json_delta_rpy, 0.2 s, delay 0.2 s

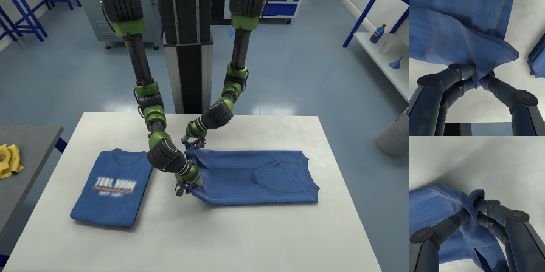R 577 -50 931, 1 0 -100, -30 -95 0, 3, tips 0 -16 144, 12 4 147, -12 4 147. L 387 -27 930, -3 -22 -98, 10 -97 22, 0, tips 0 10 144, 12 -9 146, -12 -6 146. Base. Camera 873 -23 1677, -58 6 -81, 11 99 0

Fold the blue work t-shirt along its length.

{"right": {"position": {"x": 1.1, "y": 12.8, "z": 13.7}, "grip": 0.00}, "left": {"position": {"x": 1.8, "y": 12.2, "z": 13.9}, "rotation": {"roll": -2.2, "pitch": 0.4, "yaw": 0.0}}}
